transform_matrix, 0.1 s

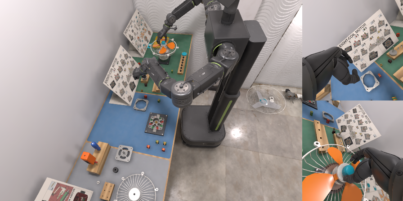R 420 -379 204, 0 0 -100, 84 54 0, 45, tips 13 9 105, 20 67 105, 6 67 105, -8 33 55, -18 33 50. L 543 126 310, -3 -14 -99, -97 25 0, 12, tips 14 -22 90, 15 -56 92, 5 -37 62, -8 -34 55, -18 -34 49. Base. Camera 339 868 1127, 12 -56 -82, -99 -7 -9
right matrix: -0.542 0.841 -0.004 0.420 0.841 0.542 -0.002 -0.379 0.000 -0.005 -1.000 0.204; gripper: 0.045; thumb: 0.013 0.009 0.105; index: 0.020 0.067 0.105; middle: 0.006 0.067 0.105; ring: -0.008 0.033 0.055; little: -0.018 0.033 0.050
left matrix: -0.246 -0.969 -0.031 0.543 -0.959 0.247 -0.137 0.126 0.140 -0.004 -0.990 0.310; gripper: 0.012; thumb: 0.014 -0.022 0.090; index: 0.015 -0.056 0.092; middle: 0.005 -0.037 0.062; ring: -0.008 -0.034 0.055; little: -0.018 -0.034 0.049
base: 0.000 0.000 0.000

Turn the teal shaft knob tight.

right matrix: -0.586 0.810 -0.001 0.421 0.810 0.586 -0.001 -0.366 0.000 -0.001 -1.000 0.205; gripper: 0.033; thumb: 0.013 0.013 0.105; index: 0.020 0.068 0.105; little: -0.017 0.033 0.050
left matrix: -0.246 -0.969 -0.031 0.543 -0.959 0.248 -0.137 0.125 0.140 -0.004 -0.990 0.311; gripper: 0.011; index: 0.015 -0.056 0.091; ring: -0.008 -0.034 0.056
